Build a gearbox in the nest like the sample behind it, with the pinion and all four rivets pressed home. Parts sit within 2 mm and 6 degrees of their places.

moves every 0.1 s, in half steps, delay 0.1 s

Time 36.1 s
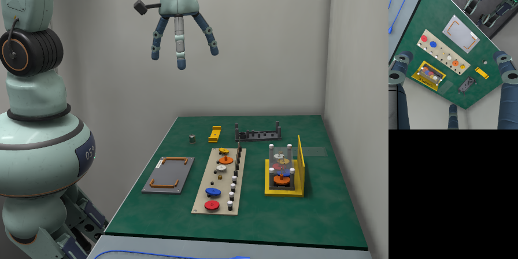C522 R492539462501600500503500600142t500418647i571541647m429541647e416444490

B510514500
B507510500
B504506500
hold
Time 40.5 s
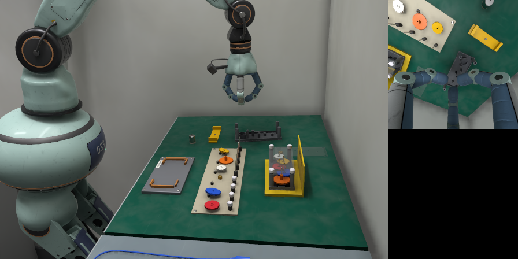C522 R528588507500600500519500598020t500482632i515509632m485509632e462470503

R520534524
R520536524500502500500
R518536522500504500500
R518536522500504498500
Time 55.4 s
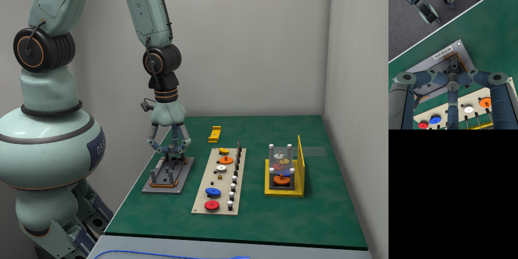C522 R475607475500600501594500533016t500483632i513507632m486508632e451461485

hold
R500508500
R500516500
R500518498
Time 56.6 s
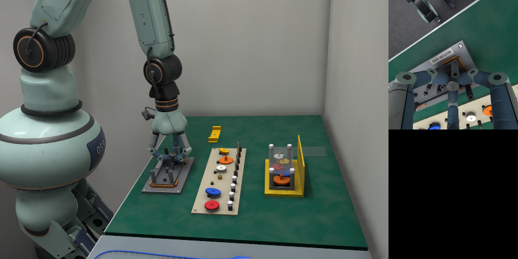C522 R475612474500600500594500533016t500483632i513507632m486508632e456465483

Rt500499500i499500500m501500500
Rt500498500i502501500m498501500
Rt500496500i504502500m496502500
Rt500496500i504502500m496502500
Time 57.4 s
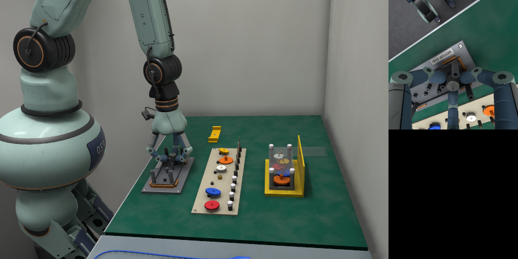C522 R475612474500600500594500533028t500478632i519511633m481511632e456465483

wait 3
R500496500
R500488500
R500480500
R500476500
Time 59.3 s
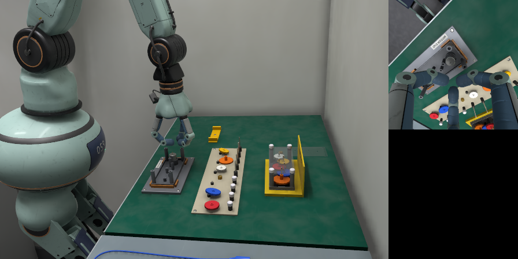C522 R483599469500600500600500510008t500486629i509506627m491506627e448458484

R554496459500538500500t500496504i506503505m494503505
R554500459500538500500
R554506459500538500500
R556510460498538500500i503502502
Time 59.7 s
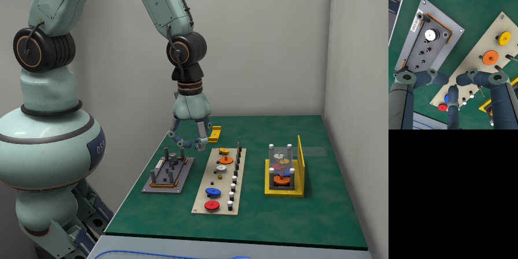C522 R495599460500600501598500481017t500482632i514508632m486508632e452463480

R554514463498538500500
R547522464500536500500
R533536474500530498500
R521546486498524498500
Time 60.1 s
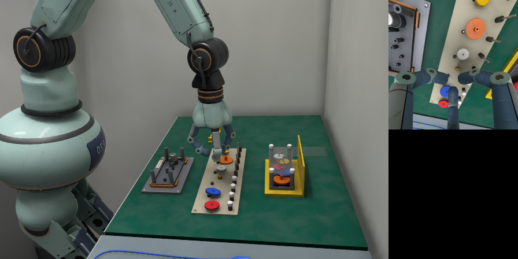C522 R505605452500600501590500456019t500482632i515509632m485509632e459471475

R509544496
R502538500
R500522500500500500500
hold
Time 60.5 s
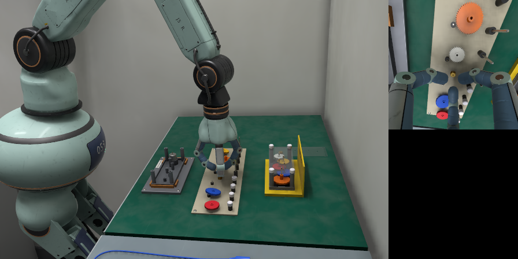C522 R506612452500600500587500451019t500482633i515509632m485509632e463477473

hold
hold
R500508502
R497518504
R500520502
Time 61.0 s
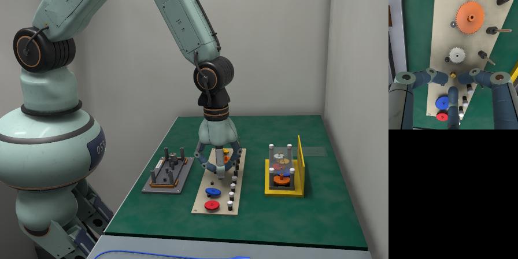C522 R506614452500600500587500451019t500482633i515509632m485509632e464478473

R500518500
R500516500
R500514500
hold
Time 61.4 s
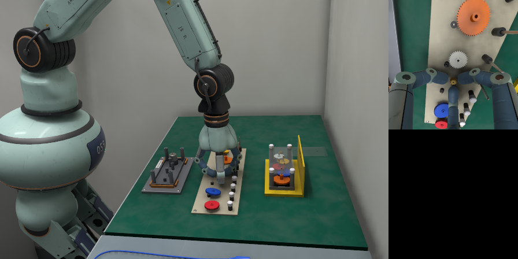C522 R506617452500600500587500451019t500482632i515509632m485509632e466480472

hold
Rt500505501i496498501m504498501
hold
Rt500505500
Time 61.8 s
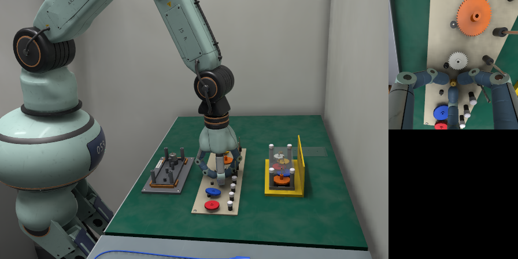C522 R506618452500600500587500451013t500486633i513507632m487507632e466480472

Rt500504500i496498500m504498500
Rt500504500i496498500m504498500
Rt500504500i496498500m504498500
Rt500500499i499499499m501499499
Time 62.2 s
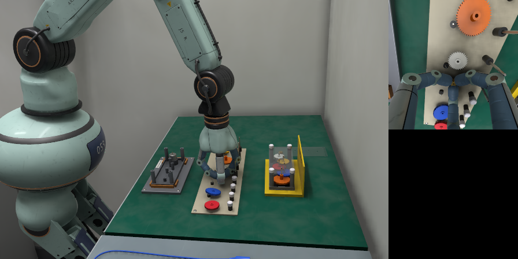C522 R506617452500600500587500451005t500490633i509505633m490506633e466480472

Rt500501498i496498497m504498497
Rm504498496
Rm504498497
Rt500502499m503498498
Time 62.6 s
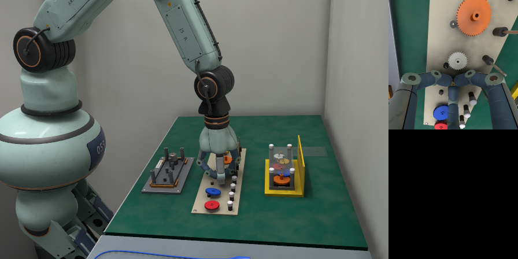C522 R506618452500600500587500451005t500489632i509505632m491505631e466480472

hold
hold
R498484500
R498466500
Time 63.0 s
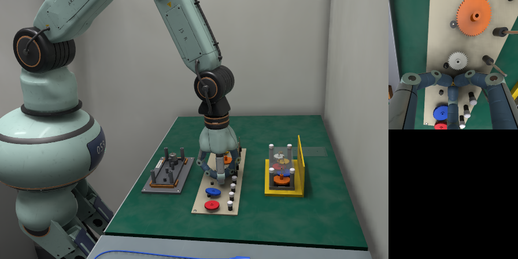C522 R506617452500600500587500451005t500489632i509505632m491505632e465479472

R500452500
R500446502500498500500
R488444510500486500500
R474450520500472500500
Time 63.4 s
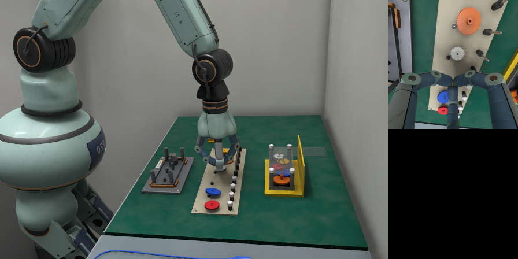C522 R505605453500600500589500455005t500489632i509505632m491505632e460471475

R448460539500456500500
R425474555500444500500
R415488562500440500500
R413498561502440502500
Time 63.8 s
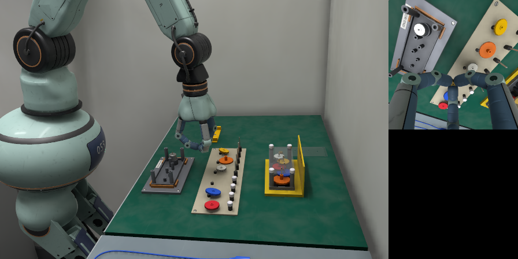C522 R490599464501600499600499492005t500489632i509505632m491505632e450461482

R420510556502444502500
R434522549500448500500
R458528531500462500500
R479528514502478502500
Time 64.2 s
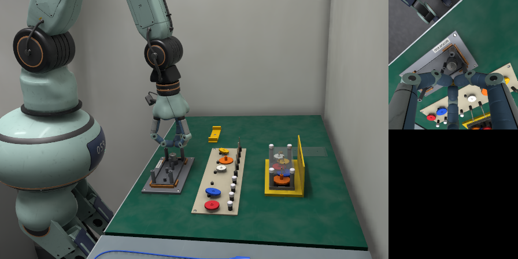C522 R476603474501600500596499529005t500489632i509505632m491505632e448458485

R495518503502490502500
R500506500
hold
hold
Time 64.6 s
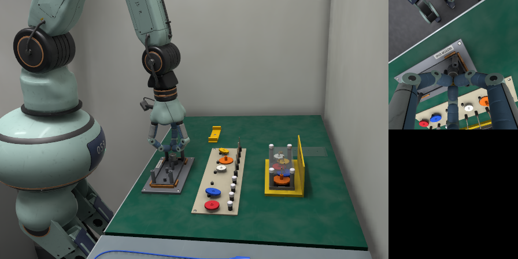C522 R475605474500600500594500533005t500489632i509505632m491505632e450460485

R500504500
R500508500
R500510500
R500510500
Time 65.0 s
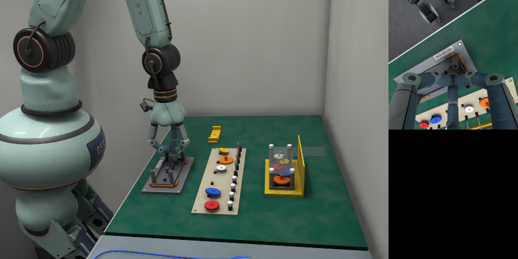C522 R475607474500600500594500533005t500489632i509505632m491505632e451461484

R500510500
R500508500
hold
hold
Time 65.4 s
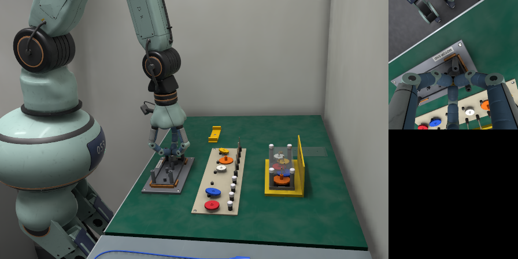C522 R475608474500600500594500533005t500489632i509505632m491505632e452462484

hold
Rt500501499i499499499m502499499
Rt500499500i499500500m501500500
Rt500498500i502501500m498501500
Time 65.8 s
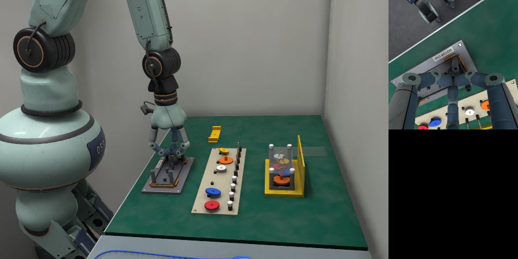C522 R475608474500600500594500533006t500489632i509505632m490505632e452462484

Rt500497500i503502500m497502500
hold
Rt500498500
Ri501501500
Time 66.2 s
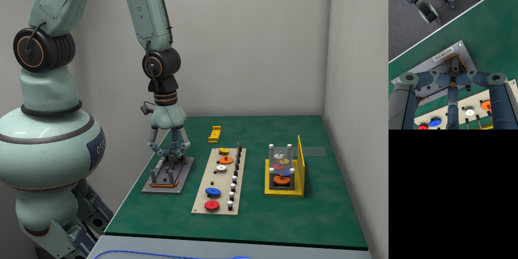C522 R475608474500600500594500533012t500486632i512507632m487507632e452462484

Rt500499501i501501501
R500498500m499501501
R500494500
R500490500i501500500
R500488500
R500490500
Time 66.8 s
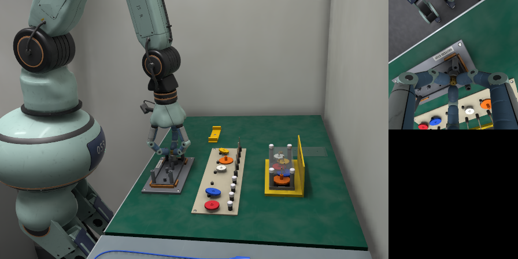C522 R475607474500600500594500533014t500485633i513508633m487508633e451461485

R500492500
hold
R500498500
hold
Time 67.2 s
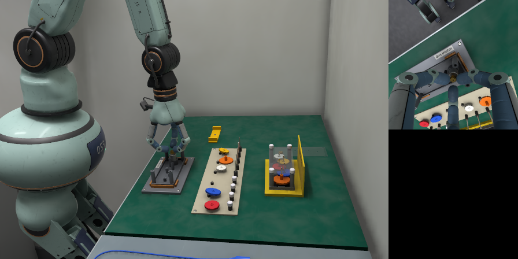C522 R475605474500600500594500533014t500485633i513507633m487508633e450460485

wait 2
Rt500505500i496498500m504497500
hold
Rt500505500i496498500m505497500
Rt500505500i496498500m505498500
Rt500505500i496498500m505498500
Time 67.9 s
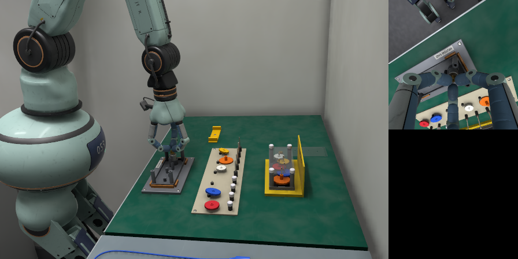C522 R475605474500600500594500533005t500490633i510505633m491505633e450460485

Rt500505500i496498500m505497500
Ri495497499
Rt500503497i496498497m504497496
R500504500t500504497i496497497m505497496
R500510500i496497497
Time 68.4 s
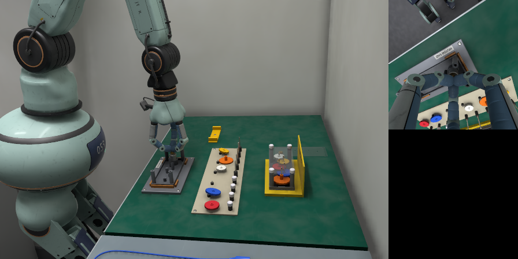C522 R475605474500600500594500533000t500493634i507504634m494504634e450460485

R500512500
R500518500t500505497i494497496m506496496
R500522500t500507496i492495494m509495494
R500526500i491494494m509494494
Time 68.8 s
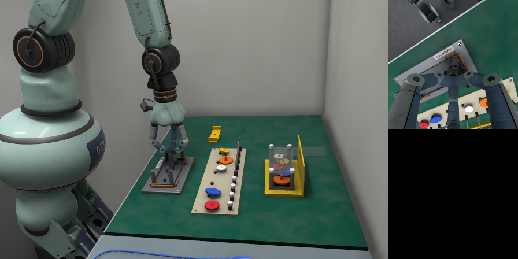C522 R475606474501600500594499533000t500494632i507505632m494504632e451461484

R500530500t500507497
R500534502i492495496
R500536502
hold
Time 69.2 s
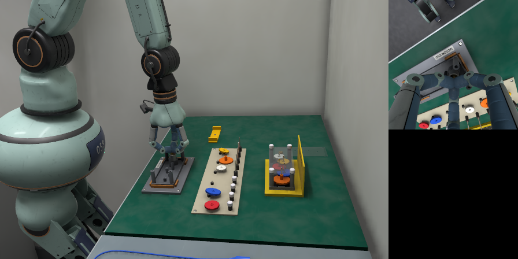C522 R475607474501600500594499533000t500495630i506505630m494505630e452461484

R502534502i492494498
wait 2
R502522502t500504500i493495499m507494498
R502510502t500499502i499498501m502497501
R502496502t500492502i505502502m495501502
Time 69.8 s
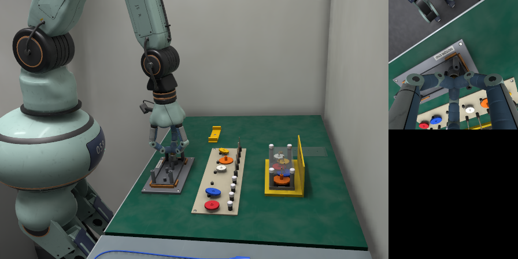C522 R475607474501600500594499533000t500495630i506504630m494505631e451461484

R500484502t500491502i507503502m493503502
R500472500
R500468500i503502501
R500480500
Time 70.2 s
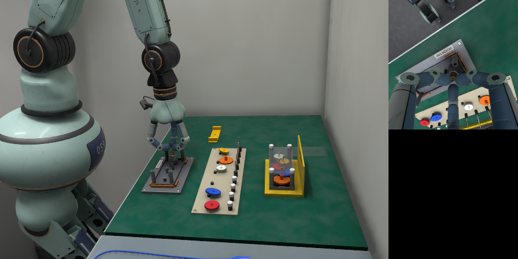C522 R475603474500600500594500533012t500486632i512507632m488507633e447457486

hold
hold
Rt500499500m499500500
Rt500492506i507504506m493504506
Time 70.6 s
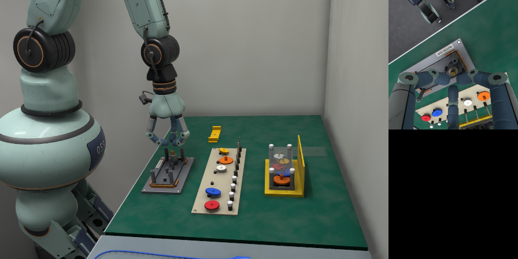C522 R475601474500600500594500533013t500485632i513507632m487507633e446457486

Rt500476514i525514516m475514515
Rt500451516i544525516m457525516
Rt500446508i545526508m455526508
Ri536521499m464521499
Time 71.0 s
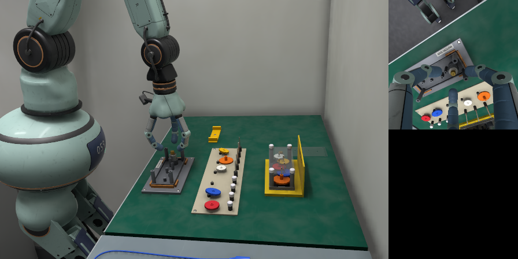C522 R475601474500600500594500533085t500449650i544525650m456525650e446457486

Rt500479496
Rt500491498
hold
hold
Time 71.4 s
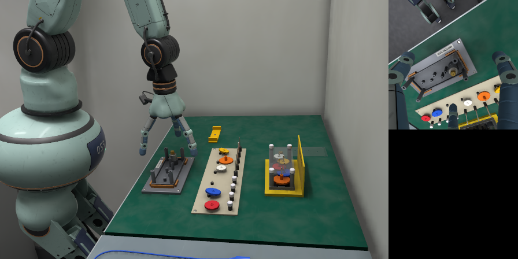C522 R475601474500600500594500533142t500419647i571541647m429541647e446457486

R510488500498496500500t500502500i498499499m502499499
R522476500498490500500t500513500i490494500m510494500
R535476498500488500500
R542482495500488500500t500510499i491495499m510495499
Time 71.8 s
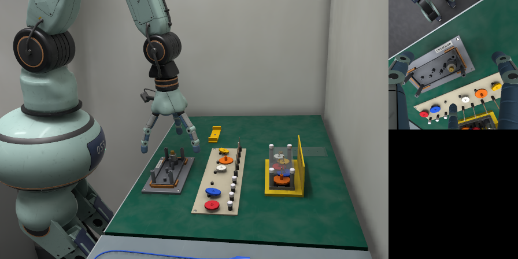C522 R478598474500600499593500538132t500426647i564537647m436537647e444456487

R547488497500488500500t500506499i491495499m509495499
R547490497500488500500t500505500i491495500m509495500
R547492497500488500500t500505500i490494500m511494500
R547494497500488500500t500506500i490494500m511494500
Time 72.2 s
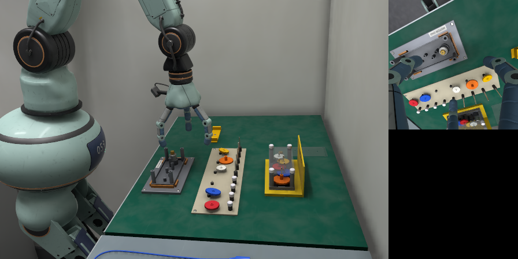C522 R489595474500600499589500546109t500435647i554531647m447531647e447457488

R547496497500488500500t500508500i490494500m510494500
R547496497500490498500t500508500i490494500m510494500
R549498497500490498500t500508500i490494500m510494500
R547500497500488500500t500508500i490494500m510494500
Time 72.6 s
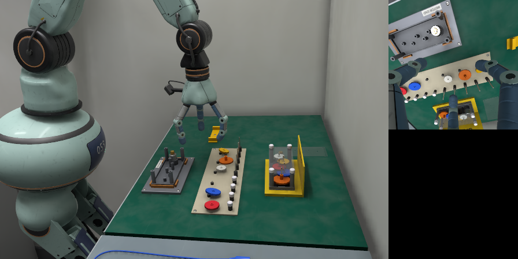C522 R499594473500600500585500553084t500444647i541524647m459524647e451460487

R547502497500488500500t500509500i489494500m510494500
R549502499500488500500t500511500i489494500m510494500
R549504499500488500500t500512500i489494500m510494500
R547508497500488498500t500512500i489494500m510494500
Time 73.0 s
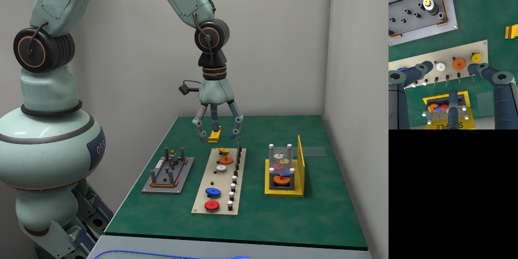C522 R510594472500600500579500561057t500456647i529517647m471517647e457465487

R542516495500488498500t500512500i489494500m511494500
R537522497500488500500t500512500i489494500m511494500
R523528498500490500500t500512500i495497500m505497500
R508530499t500512500i495497500m505497500
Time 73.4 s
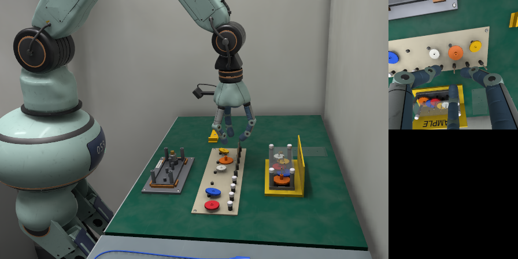C522 R519598472500600500573500568029t500471647i517510647m483510647e462471486

R500520500t500509500i498499499m501499499
Rt500507497i487492494m513492494
Rt500504500i499499500m501499500
Rt500507497i491495495m509495496
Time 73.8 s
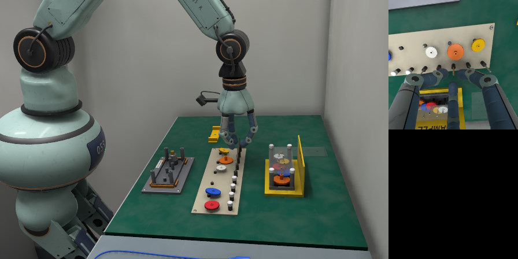C522 R519601472500600500573500569010t500483645i509505645m490505644e464472486

R500502500t500501501i505503502m495503502
R502506500
R502512500t500498502
R500518500
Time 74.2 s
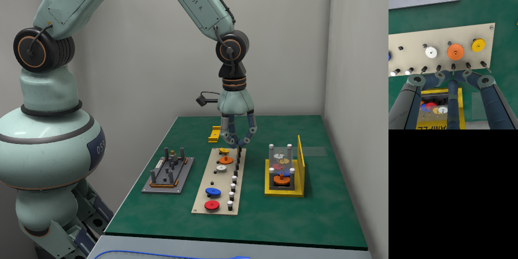C522 R519602472500600500573500569012t500485646i512507646m488507645e464473485

R500518500
R500516500m500500501
R500512500
hold
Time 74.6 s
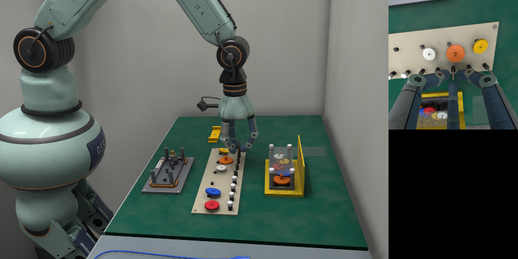C522 R519606472500600500573500569015t500485647i513508646m486508647e466475485

hold
R500500500
hold
Rt500505500i497498501m505497500
hold
Rt500505500i496498500m505497500
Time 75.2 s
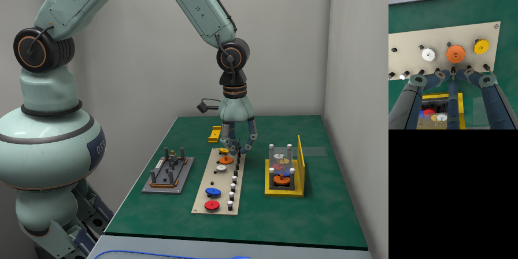C522 R519606472500600500573500569009t500488647i512507647m490506647e466475485

Rt500505500i495497500m505497500
Rt500505500i495497500m505497500
Rt500505500i495497500
Rt500502499i497498498m504498498
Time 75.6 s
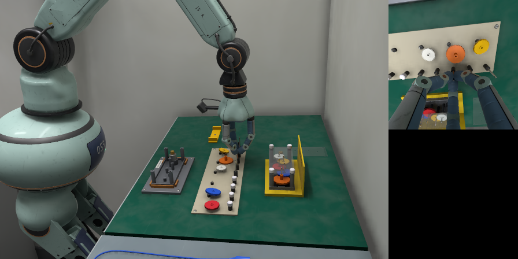C522 R519606472500600500573500569000t500493647i508505648m493504648e466475485

Rt500502497i496498496m505497496
hold
Rt500503498m504498497
Ri497498498
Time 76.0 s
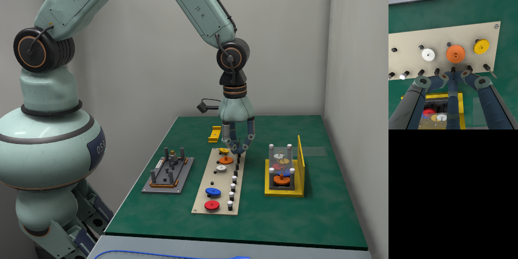C522 R519606472500600500573500569000t500492646i508504646m494503647e466475485

hold
hold
R500484500
R496466499500498500500
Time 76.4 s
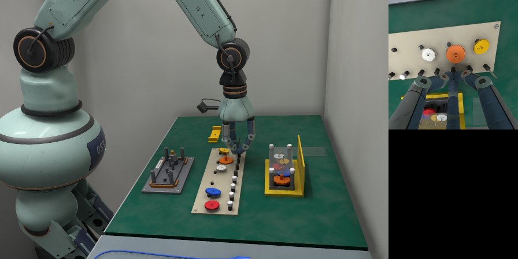C522 R519605472500600500573500569000t500492646i508504646m494503647e465475485

R481456490500488500500
R461452479500476500500
R439456466500470500500
R424462460500468500500
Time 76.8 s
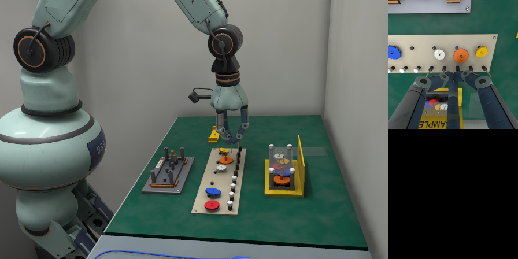C522 R511595467501600500561500579000t500492646i508504646m494503647e457466484

R417468456500468502500
R417474456500468502500
R413480455500468502500
R417486456500468502500
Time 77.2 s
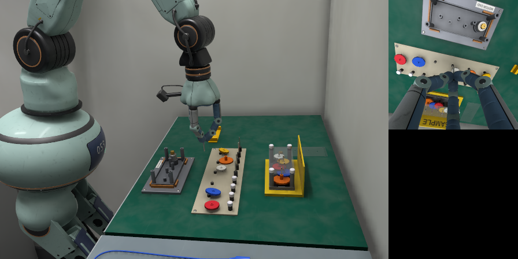C522 R493589458501600500540500591000t500492646i508504646m494503647e445457481

R426494460500470502500
R443504469500474500500
R465510481500480500500
R481512490500486502500
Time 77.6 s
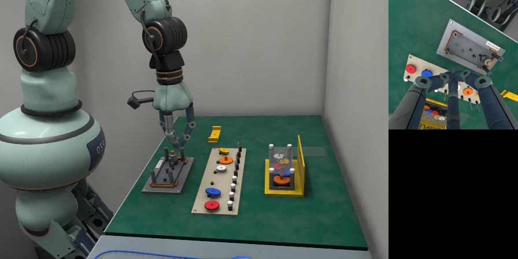C522 R480589451501600500522500598000t500492646i508504646m494503647e439454479

R492510497498492502500
hold
hold
hold
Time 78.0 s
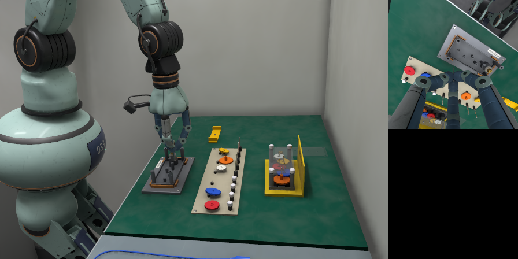C522 R479591450500600499518501598000t500492646i508504646m494503647e440455478

R484504501
R469510504
R462524505
R467536504
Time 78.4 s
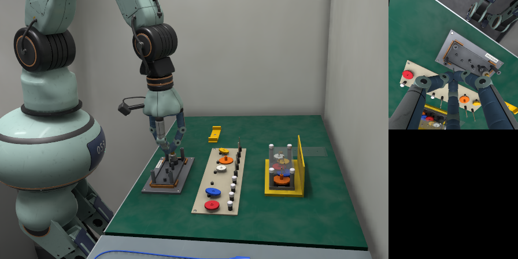C522 R474593451501600499519501598000t500492646i508504646m494503647e439455478

R481540503
R494534501
R500528500
R500522500
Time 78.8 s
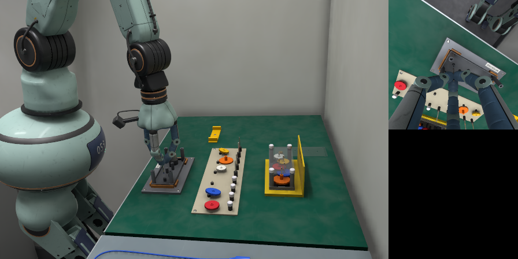C522 R471601451500600499519501598000t500492646i508504646m494503647e444458474

R500520500
R500518500
hold
hold
